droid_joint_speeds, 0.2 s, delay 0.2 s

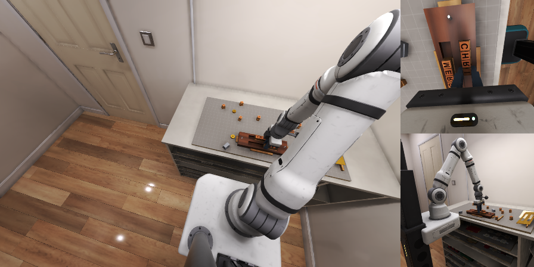R joints 16 28 133 0 19 74, 423 -101 904, 0 0 -100, -100 -1 0, 18. Torso joints 557. Base. Camera -9 168 1574, 52 14 -84, 26 -97 0

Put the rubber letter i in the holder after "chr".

[0.00, 0.01, 0.00, 0.00, -0.01, 0.00, 0.75, 0.000, 0.000, 0.000, 0.00]
